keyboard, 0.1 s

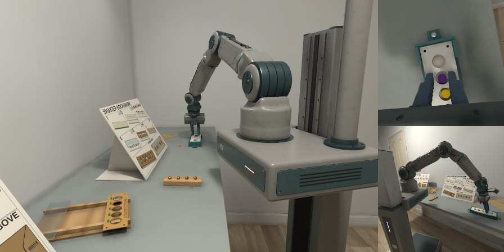R 31 317 1338, 6 95 31, 98 0 -20, 23. Base. Camera 362, -1 20 98, 100 3 0

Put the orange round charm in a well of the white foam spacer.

> a11 r5 s15 q1 z7
